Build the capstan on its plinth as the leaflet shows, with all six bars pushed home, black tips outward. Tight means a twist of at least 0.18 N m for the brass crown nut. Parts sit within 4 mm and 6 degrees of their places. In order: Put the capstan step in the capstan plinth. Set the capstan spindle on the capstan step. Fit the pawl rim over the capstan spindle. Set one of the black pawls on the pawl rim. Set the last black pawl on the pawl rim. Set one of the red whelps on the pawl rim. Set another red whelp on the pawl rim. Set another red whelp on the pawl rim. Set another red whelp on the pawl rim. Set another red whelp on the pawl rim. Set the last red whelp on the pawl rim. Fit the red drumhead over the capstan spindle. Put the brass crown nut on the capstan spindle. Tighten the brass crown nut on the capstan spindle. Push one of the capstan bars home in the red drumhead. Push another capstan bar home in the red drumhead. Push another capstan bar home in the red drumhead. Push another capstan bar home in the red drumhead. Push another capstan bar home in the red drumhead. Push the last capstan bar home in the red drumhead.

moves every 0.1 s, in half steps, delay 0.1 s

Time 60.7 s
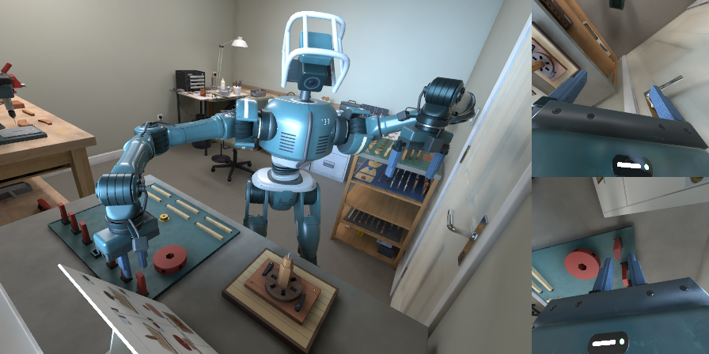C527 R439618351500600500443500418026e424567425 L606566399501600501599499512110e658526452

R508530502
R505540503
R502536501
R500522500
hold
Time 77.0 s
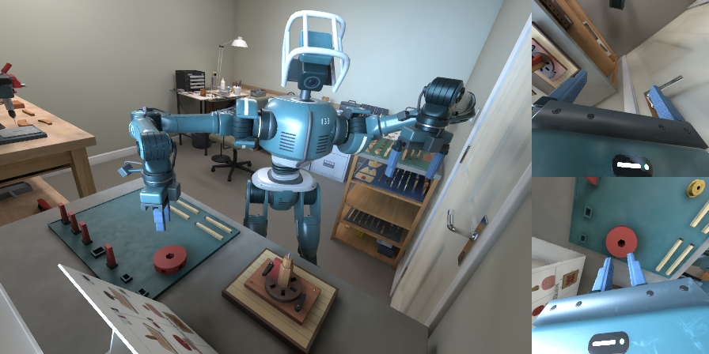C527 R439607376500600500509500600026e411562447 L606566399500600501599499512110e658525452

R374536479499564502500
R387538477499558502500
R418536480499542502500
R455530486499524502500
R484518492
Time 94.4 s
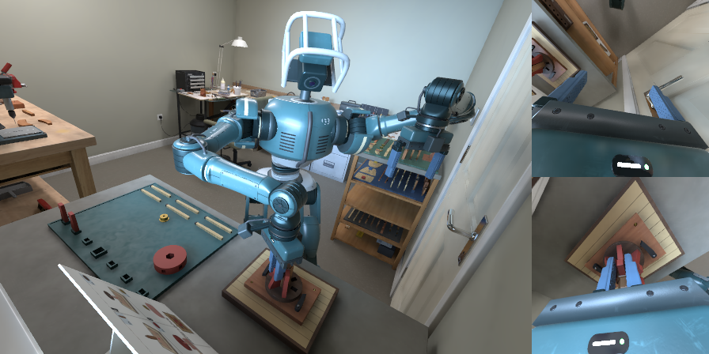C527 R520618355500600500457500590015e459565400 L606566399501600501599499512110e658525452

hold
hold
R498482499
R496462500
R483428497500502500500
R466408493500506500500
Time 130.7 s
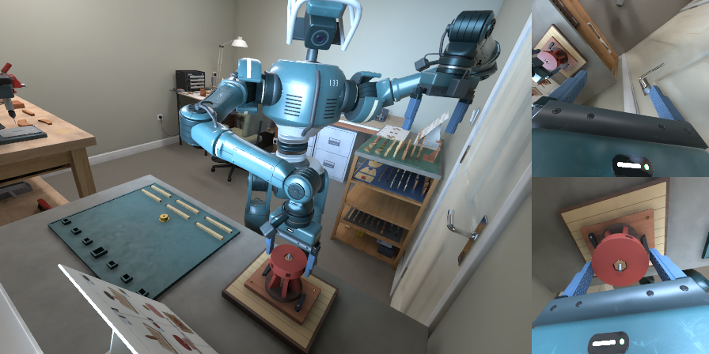C527 R527611358501600500418500557104e465544399 L606534399501600501599499512110e658493452

hold
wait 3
R499484502
R498462503
R490430505500496500500
R480414513500490500500
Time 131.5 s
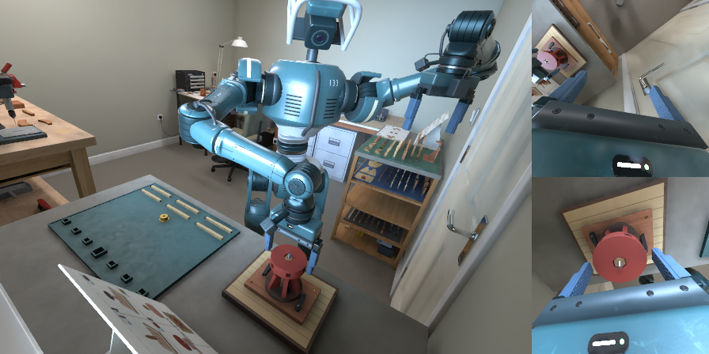C527 R527606359501600500418500557104e462541399 L606534399501600501599499512110e658493452

R463428522500480500500
R447464536502472501460
R425502550502460501460
R407526563500452500460
R395538571501446498460
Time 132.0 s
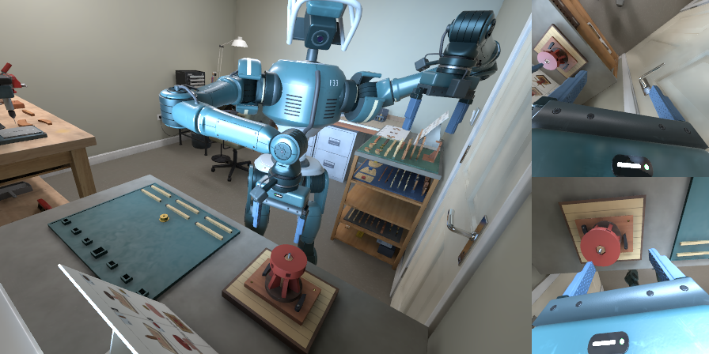C527 R513595368500600500406500534085e445537407 L606534399500600501599499512110e658493452

R391540574502442501461
R391540574502442501500
R393538575500442500500
R391538574500442500500
R392538572500442500500
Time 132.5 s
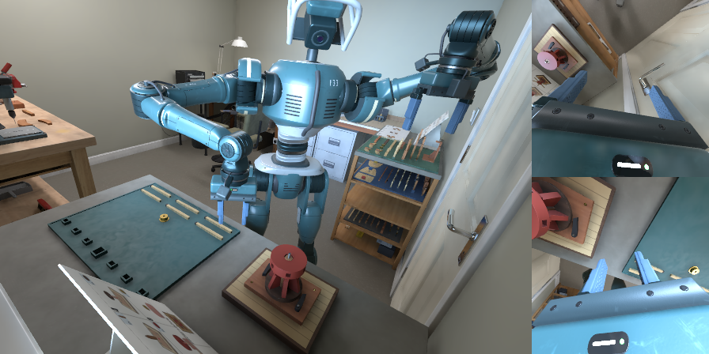C527 R484606387500600500401500483042e420537430 L606534399500600501599499512110e658493452

R392540572500442500500
R392540572500442500500
R392540572502444501500
R392542572500444500500
R395544571500442500500
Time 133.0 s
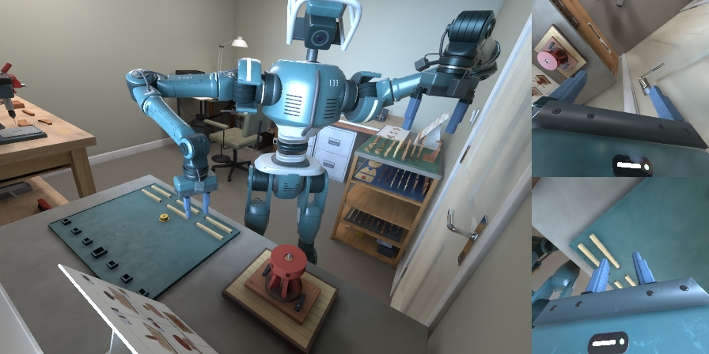C527 R455616405500600500423500437042e408532460 L606534399500600501599499512110e658493452

R395546571500442500500
R400548567500446500500e496476571
R408550561500452500500e499480558
R434544542500464500500
R460534527500478500500
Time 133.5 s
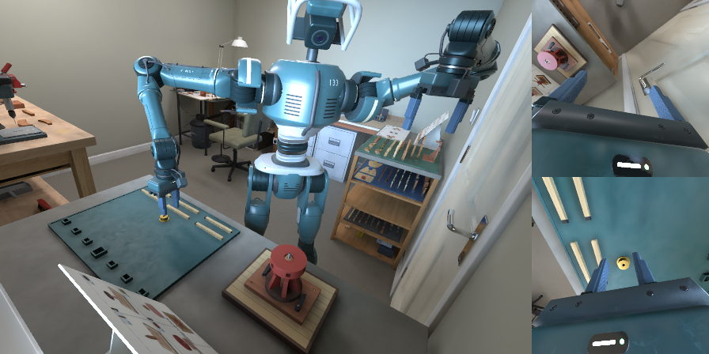C527 R430629422500600500460500408042e407526476 L606534399501600501599499512110e658493452

R485518509
R495508504
hold
hold
R500510496500498500500
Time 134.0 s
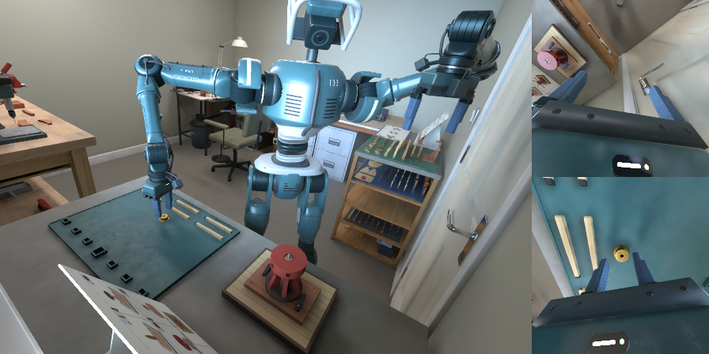C527 R426633425500600500466500406042e407526476 L606534399501600501599499512110e658493452

R500520496500494500500
R499526497
R498524499
R500514500
hold
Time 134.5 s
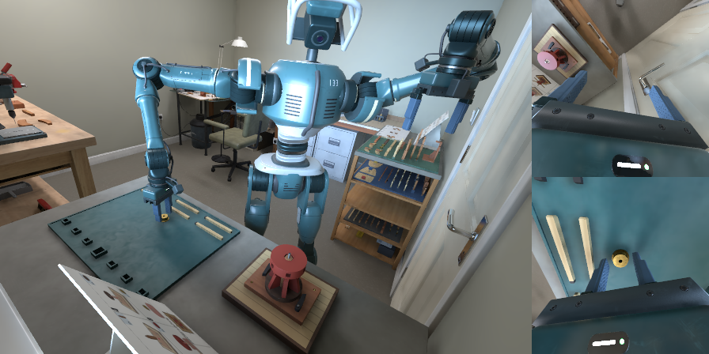C527 R426638424500600500469500405042e407528472 L606534399501600501599499512110e658493452

R500500500
R500500500500500500460
R500500500500500500460
R500500500500500500460
R500500500500500500468
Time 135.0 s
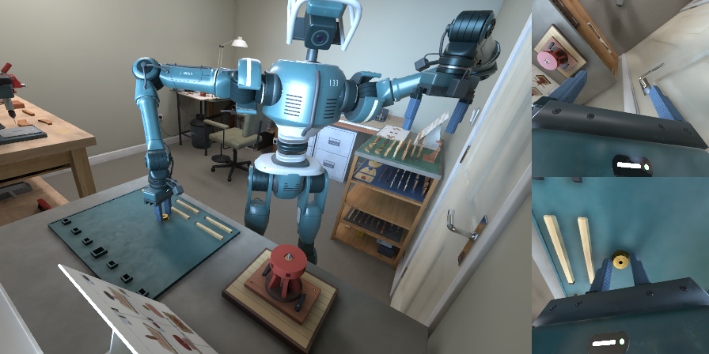C527 R426638424500600500469500405028e407528472 L606534399501600501599499512110e658493452

hold
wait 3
R505488496500496500500
R516472489500490500500
R544458471500476500500
R572450453500460500500
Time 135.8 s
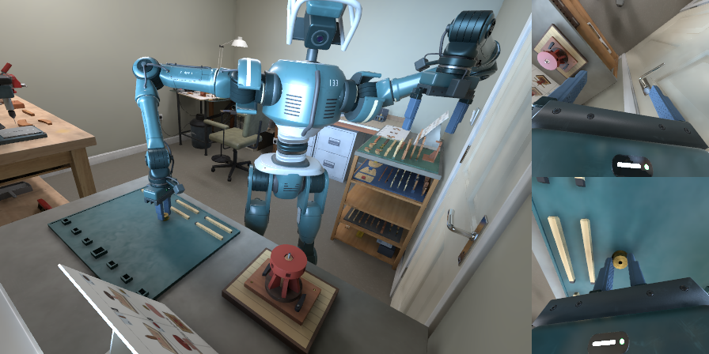C527 R429634422500600500473500404024e407527472 L606534399501600501599499512110e658493452

R592446439500446500500
R599448434500440500500
R603452432500438500500
R604454430500438500500
R604456430500438500500
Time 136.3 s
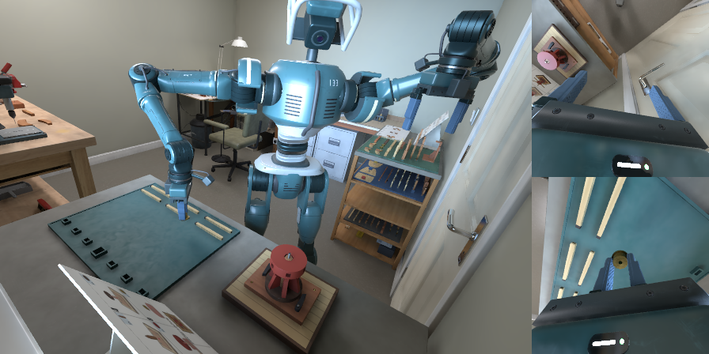C527 R453621406499600500523500403024e409534455 L606534399501600501599499512110e658493452

R604458430500440500500e538520392
R605458429501438498500e547510390
R604458430500438500500e558504390
R606460431500438500500
R607460430498438499500
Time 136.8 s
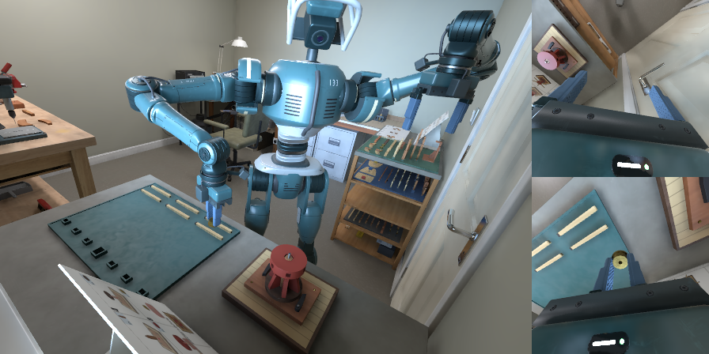C527 R478611390499600500568501427024e419537432 L606534399501600501599499512110e658493452

R605462429499438497500
R605464429500436500500
R607468430500436500500
R608470428498436499500
R601480431498440499500
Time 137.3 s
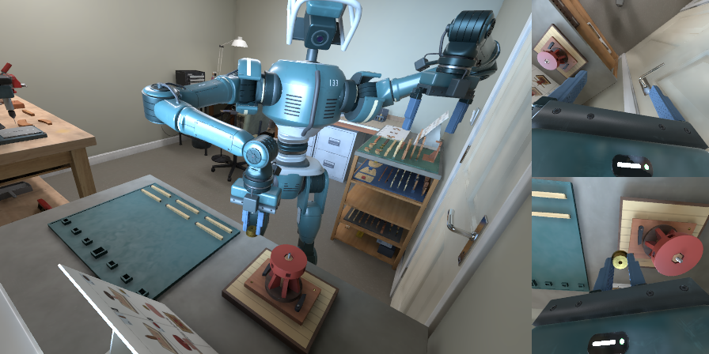C527 R509600370499600500598501481024e447536405 L606534399501600501599499512110e658493452

R593490437498444499500
R565504456498460499500
R536514475498478499500
R511514490
R502506497500498500500
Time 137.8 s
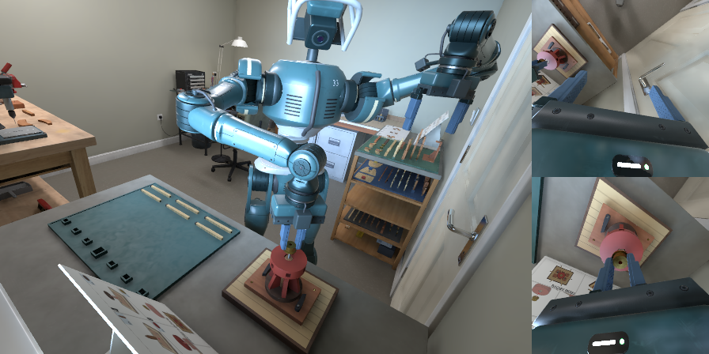C527 R527600359499600500598501518024e464537399 L606534399501600501599499512110e658493452

hold
hold
hold
R499504502
R498508503
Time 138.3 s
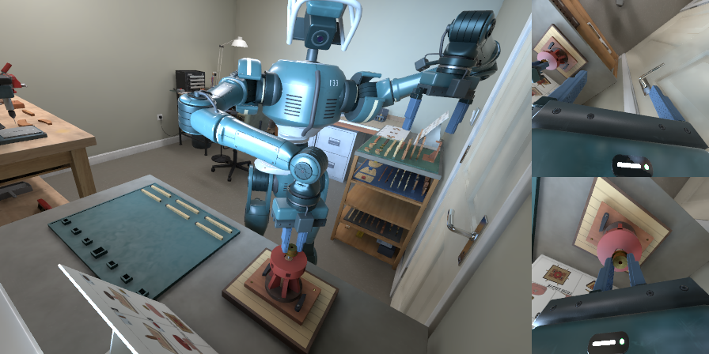C527 R527600358499600500598501518024e464537398 L606534399501600501599499512110e658493452

R498510503
R499510502
R500512500
R500512500
R500510500
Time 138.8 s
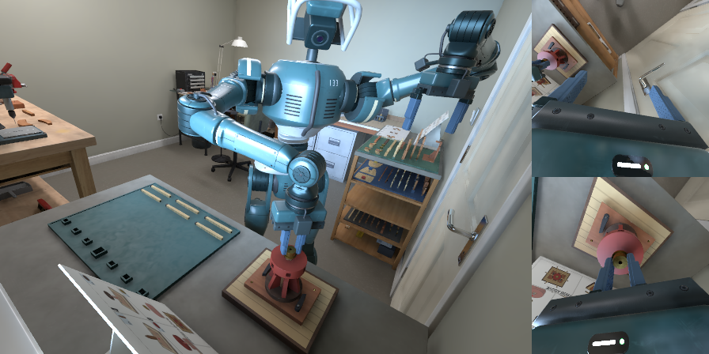C527 R527602359499600500598501518024e464538399 L606534399501600501599499512110e658493452

R500506500
hold
hold
R502504501500546500500
R502504501500594500500
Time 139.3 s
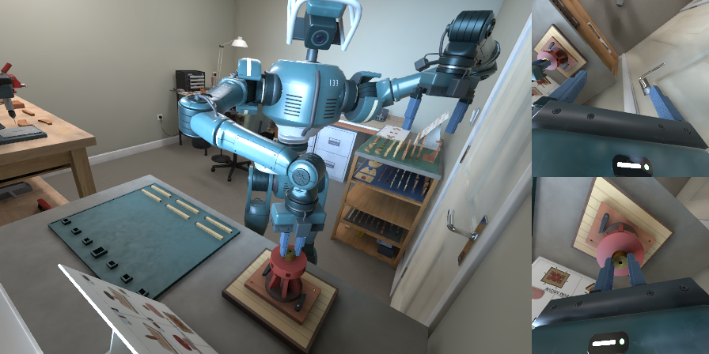C527 R527603359499600500600501506024e464539399 L606534399501600501599499512110e658493452

R500504500500618500500
R500504500500620500500e500500500
R500504500500620500500
R499504502499620502500
R499504502499620502500
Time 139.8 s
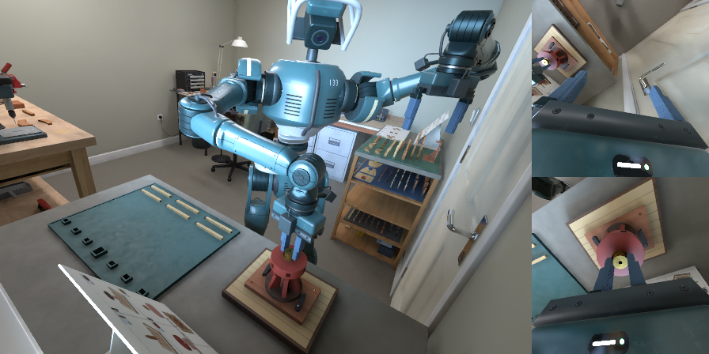C527 R527603359499600500554500416024e464539399 L606534399501600501599499512110e658493452

R499504502500620500500
R500504500500620500500
R500504500500620500500
R499504502500622500500
R499504502500620500500
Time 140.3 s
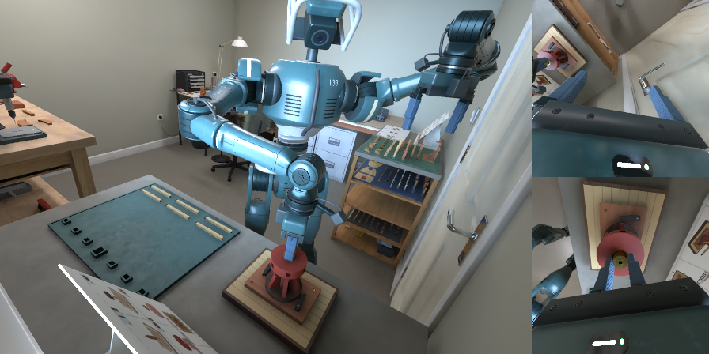C527 R527603359500600499452499412024e464541399 L606534399501600501599499512110e658493452

R499504502502620501500
R500504500502620501500
R499504502502620501500
R499504502500620500500
R499504502500622500500e500502500
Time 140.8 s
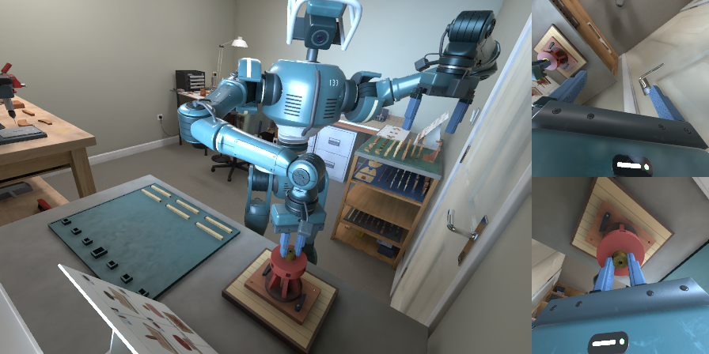C527 R527603359500600499400500500024e464543399 L606534399501600501599499512110e658493452

R499502502502620501500
R502502501502620501500
R502502501500620500500
R499502502500620500500
R499502502500620500500
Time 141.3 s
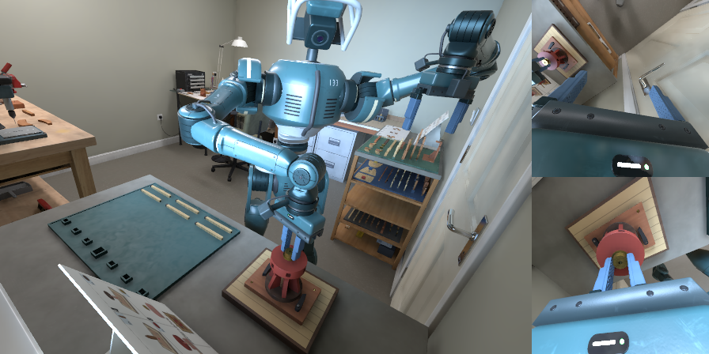C527 R527604359499600499444500583024e464544400 L606534399501600501599499512110e658493452

R500502500500618500500
R500502500500610500500
R500502500500572500500
hold
hold
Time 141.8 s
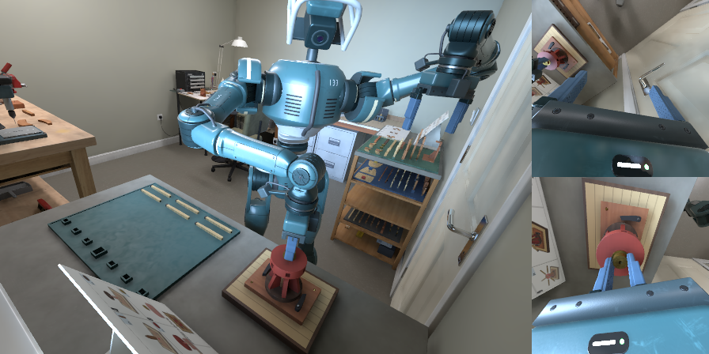C527 R527604359499600499525501597024e464546400 L606534399501600501599499512110e658493452

hold
R500502500502500501510
R500502500502500501508
hold
hold
R502500501501474498500
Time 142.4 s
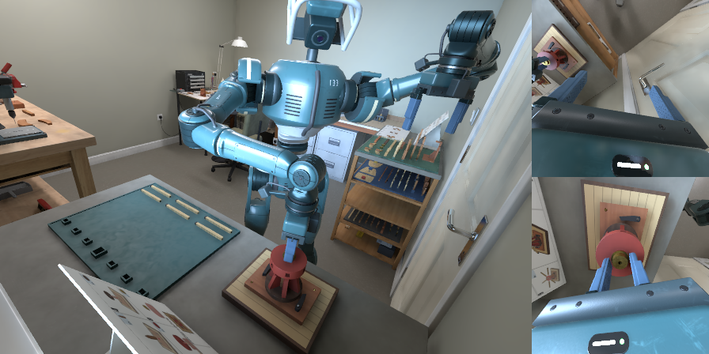C527 R527604359499600500525500597032e465546400 L606534399501600501599499512110e658493452

R502498501501428498500
R500498500500392500500
R498498499500380500500
R498498499500378500500
R500498500501378498500
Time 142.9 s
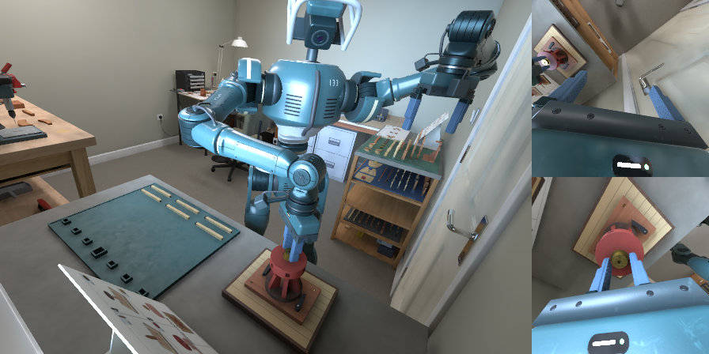C527 R527604359499600500450499587032e464544400 L606534399501600501599499512110e658493452

R502500501501378498500
R500500500500378500500
R498500499500376500500
R500500500500378500500
R500500500500378500500
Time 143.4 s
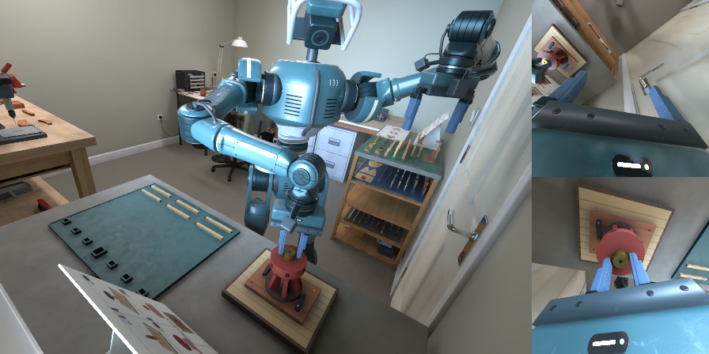C527 R527603359499600500400499494032e464543399 L606534399501600501599499512110e658493452

R500500500501378498500
R500500500503378499500
R500500500500378500500
R500500500500376500500
R500500500500378500500
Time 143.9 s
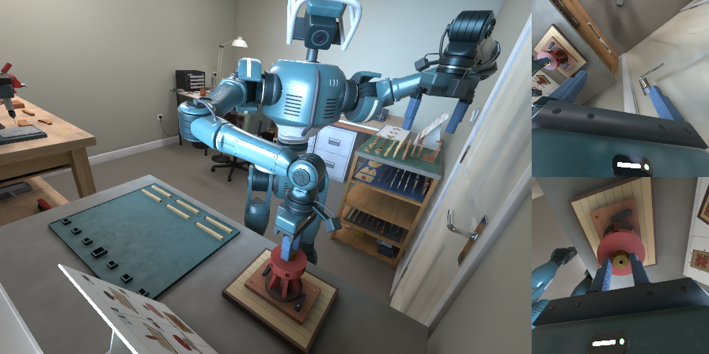C527 R527604359499600500450499413032e464541399 L606534399501600501599499512110e658493452

R500500500500378500500
R500500500501378498500
R500500500503378499500
R500500500502378501500
R500500500500378500500
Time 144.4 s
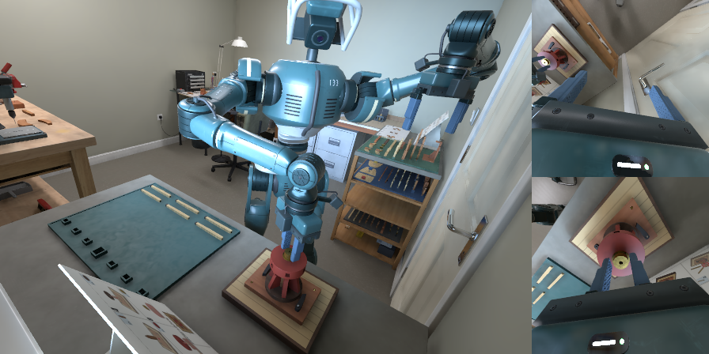C527 R527603359499600500564501423032e464540399 L606534399501600501599499512110e658493452

R500500500500378500500
R500500500500378500500
R500500500501376498500
R500500500503376499500
R500500500502378501500
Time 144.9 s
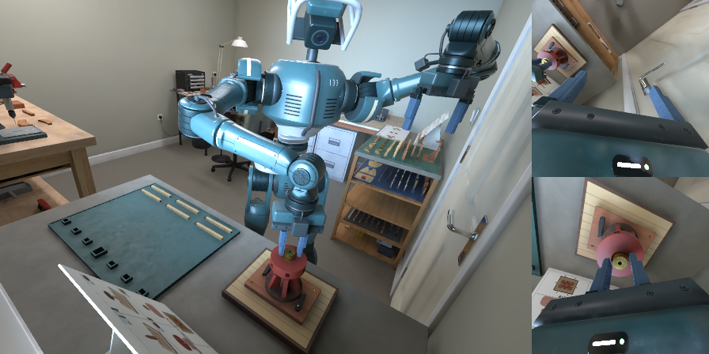C527 R527604359500600500597500523032e464539399 L606534399501600501599499512110e658493452

R500500500500404500500
R500500500500452500500
R500500500500486500468
hold
hold
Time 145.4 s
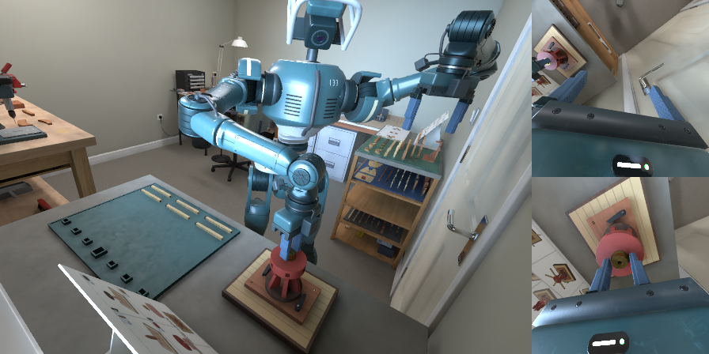C527 R527603359499600500571501571025e464539399 L606534399501600501599499512110e658493452

hold
R500500500500528500500
R500500500500574500500e500498500
R500500500500608500500
R500500500500618500500
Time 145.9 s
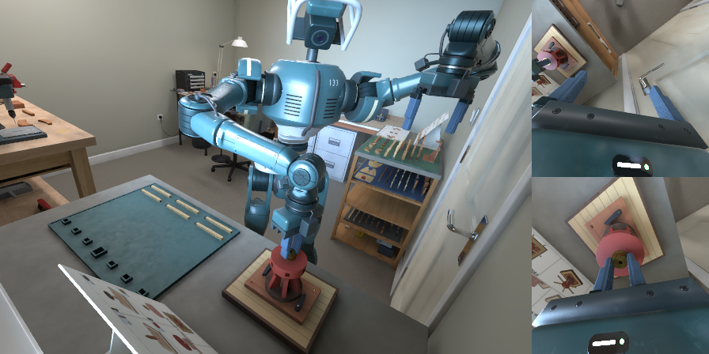C527 R527603359499600500590501543024e464538399 L606534399501600501599499512110e658493452

R500500500499620502500
R499500502499622502500
R499500502500622500500
R497502501500622500500
R499502502502622501500e504496498
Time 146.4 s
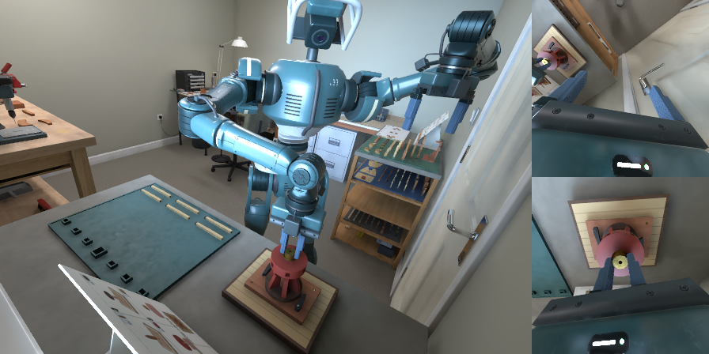C527 R527604359500600499580500440024e464540399 L606534399501600501599499512110e658493452

R499500502502622501500
R499500502502620501500
R499500502502620501500
R499500502502622501500
R501500503502622501500
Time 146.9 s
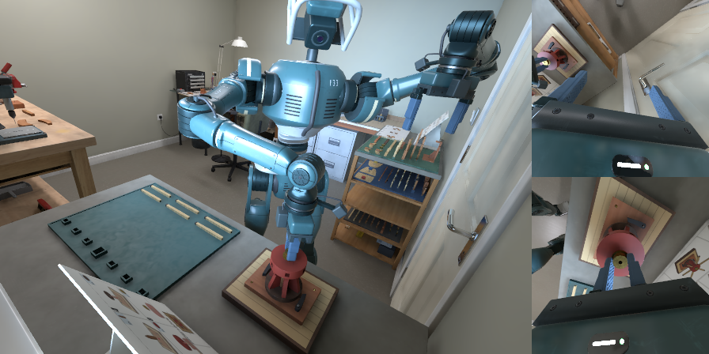C527 R527604358500600499483499401024e464540399 L606534399501600501599499512110e658493452

R502500501502622501500
R502500501500622500500
R502500501500622500500
R499500502500620500500
R500502500500620500500
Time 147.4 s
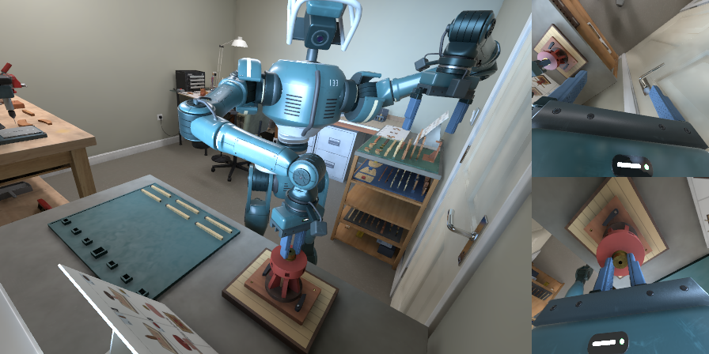C527 R527604359499600499404499470024e464542399 L606534399501600501599499512110e658493452

R500502500500620500500
R500502500500622500500
R500500500500622500500
R500500500500622500500
R500502500500622500500
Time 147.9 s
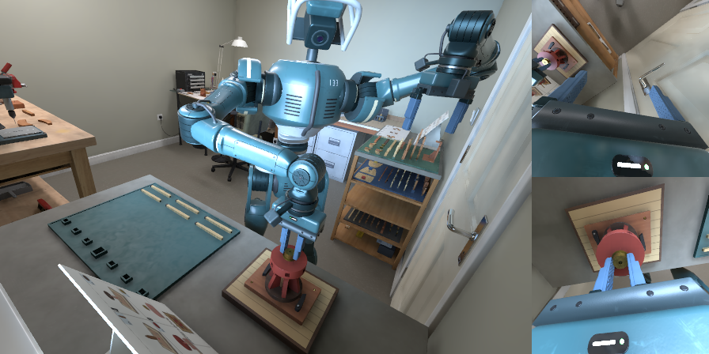C527 R527604359499600500430500571024e464544400 L606534399501600501599499512110e658493452

R500500500500596500500
R502500501500548500500
hold
hold
R499500502500500500510
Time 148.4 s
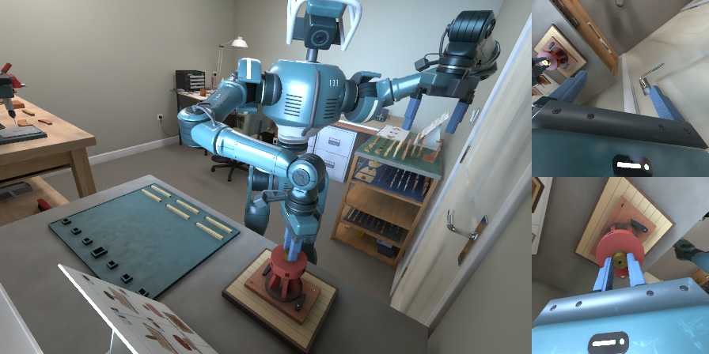C527 R527604359499600500476500597024e464545400 L606534399501600501599499512110e658493452

R499500502500500500508
hold
hold
R501500498500492500500
R501502498500452500500
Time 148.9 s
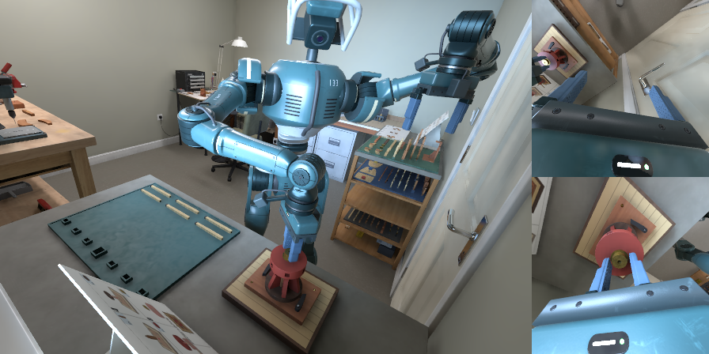C527 R527604359499600499476500597032e464545400 L606534399501600501599499512110e658493452

R500502500500408500500
R500500500502384501500
R500500500503380499500
R500500500501380498500
R500500500500380500500
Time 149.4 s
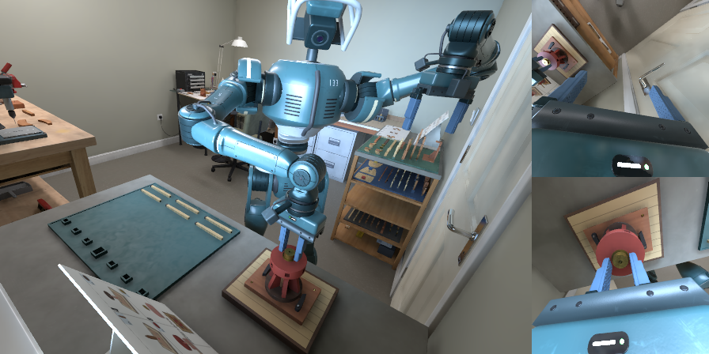C527 R527604359499600500410499544032e464544399 L606534399501600501599499512110e658493452

R500500500500378500500
R500500500500378500500
R500500500501380498500
R500500500501380498500
R500500500500380500500
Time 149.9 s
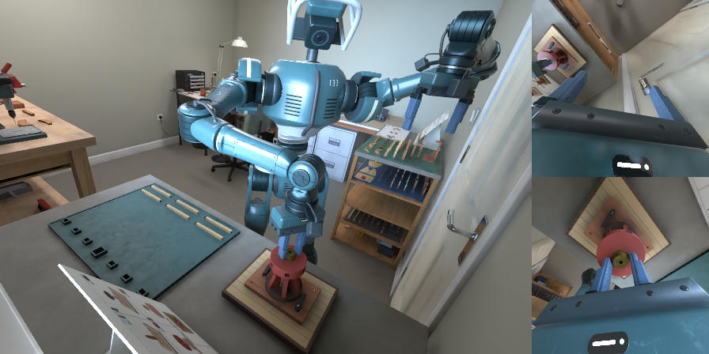C527 R527604359500600500419500441032e464542399 L606534399501600501599499512110e658493452

R500500500500378500500
R500500500500378500500
R500500500500380500500
R500500500502380501500
R500500500502378501500
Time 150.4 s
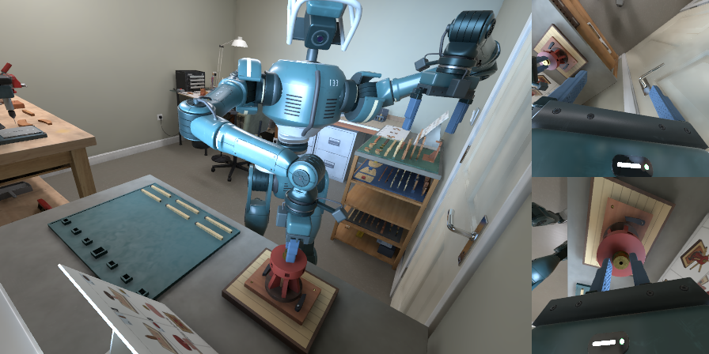C527 R527604359499600499515499401032e464541399 L606534399501600501599499512110e658493452

R500500500501378498500
R500500500501380498500
R500500500500380500500
R500500500500380500500
R500500500500380500500
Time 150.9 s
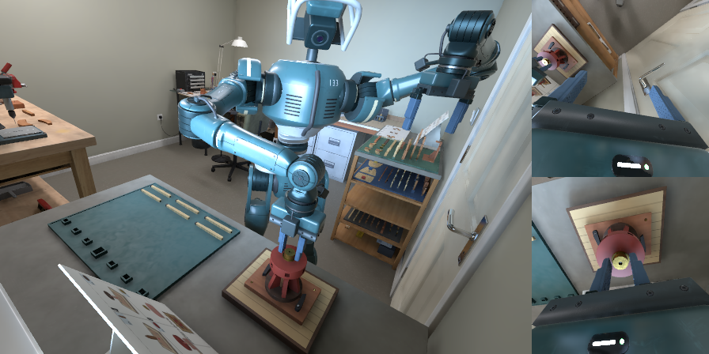C527 R527604359499600500591500458032e464540399 L606534399501600501599499512110e658493452

R500500500502380501500
R500500500502378501500
R500500500500386500500
R500500500500428500500
R500500500500472500468
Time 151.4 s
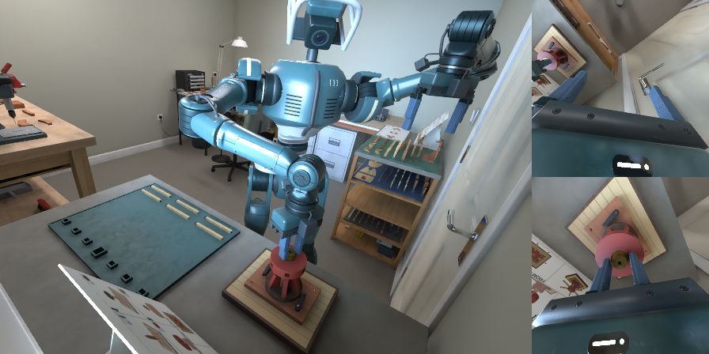C527 R527604359499600499576501565032e464539399 L606534399501600501599499512110e658493452

hold
hold
hold
R500500500500508500500
R500500500500550500500e500496500
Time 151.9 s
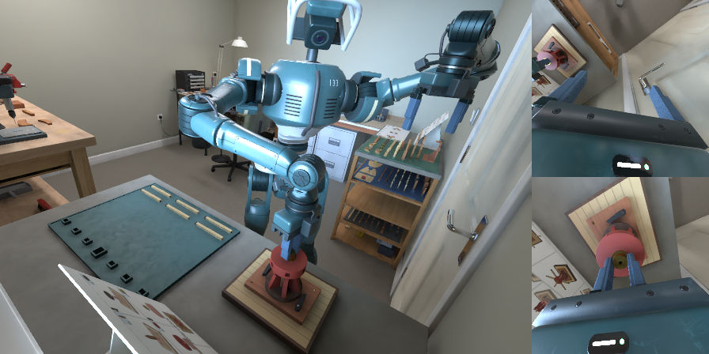C527 R527604359499600499573501569024e464539399 L606534399501600501599499512110e658493452

R500500500500594500500
R500500500500616500500
R500500500500620500500
R499500502500620500500
R499500502500620500500
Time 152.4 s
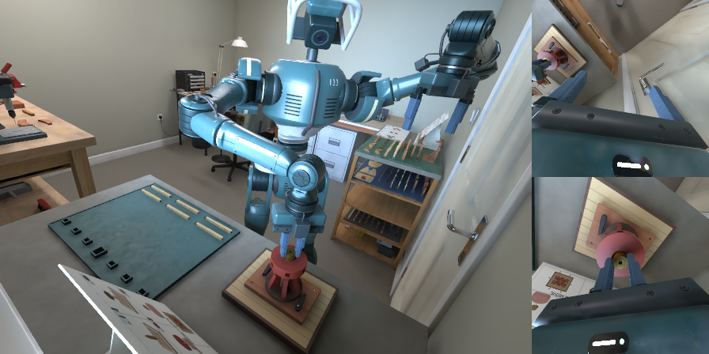C527 R527604358499600500599501488024e464539399 L606534399501600501599499512110e658493452

R499500502500620500500
R500500500502622501500
R500500500502622501500
R499500502502622501500e504498498
R501500503499620502500
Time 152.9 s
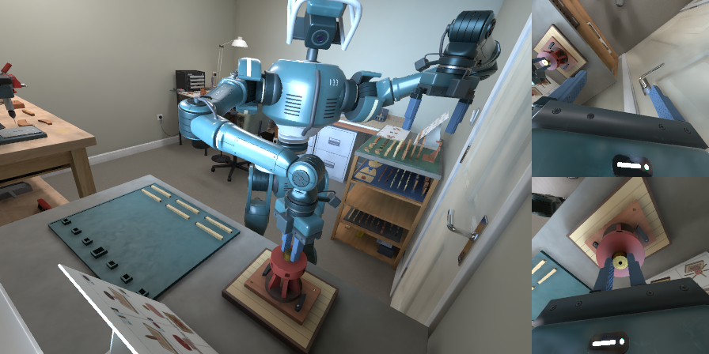C527 R527604358500600500535500406024e464540399 L606534399501600501599499512110e658493452

R501500503500620500500
R499500502502620501500
R499500502502622501500
R501500503500622500500
R502500501500620500500
